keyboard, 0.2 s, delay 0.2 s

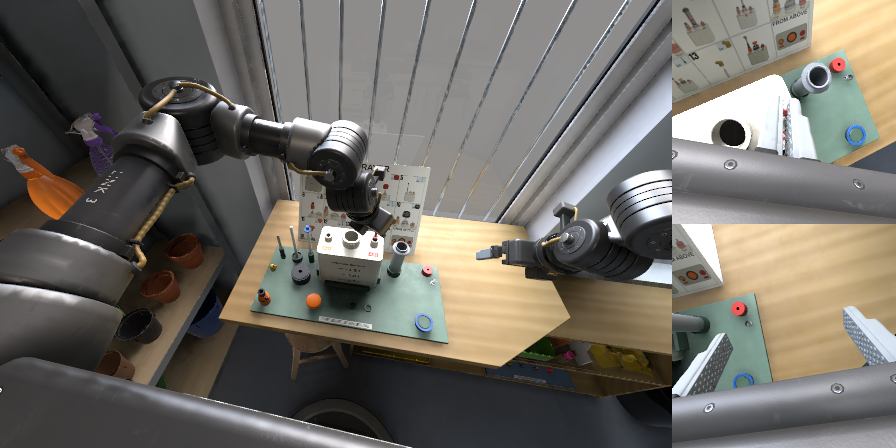R 396 450 310, 9 86 51, 99 0 -17, 110. L 106 445 405, 37 85 37, 71 0 -70, 5. Base. Camera 685, 0 73 68, 100 0 0

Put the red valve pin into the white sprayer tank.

L> f2 j1 x5
